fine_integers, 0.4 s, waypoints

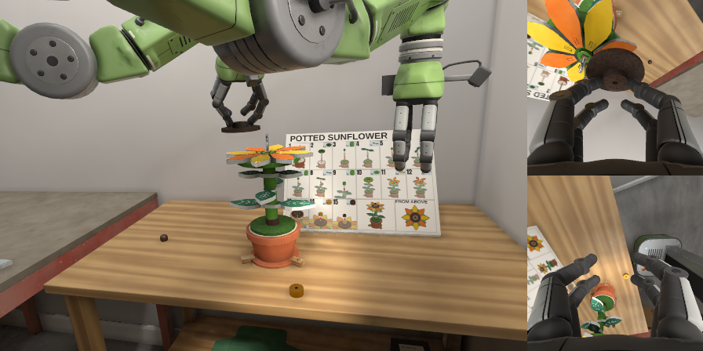R 456 -337 278, 0 0 -100, -100 1 0, 49, tips 18 -33 147, 18 32 147, -18 32 146, -18 -32 147. L 480 14 355, 34 36 -87, -72 70 0, 30, tips 18 23 147, 18 -24 147, -18 -18 145, -18 17 146. Base. Camera -102 -366 402, 84 47 -26, 47 -88 -7
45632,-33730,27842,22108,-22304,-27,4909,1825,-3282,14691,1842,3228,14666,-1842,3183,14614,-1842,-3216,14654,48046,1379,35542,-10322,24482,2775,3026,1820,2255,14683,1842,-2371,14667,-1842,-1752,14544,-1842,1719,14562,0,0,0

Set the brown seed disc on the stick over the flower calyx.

45578,-33714,27863,22108,-22305,-36,4912,1825,-3291,14689,1842,3282,14666,-1842,3202,14613,-1842,-3246,14659,48699,1444,34778,-10178,24424,2690,1522,1820,1750,14580,1842,-1555,14458,-1842,-1637,14483,-1842,1606,14500,-4,14,2
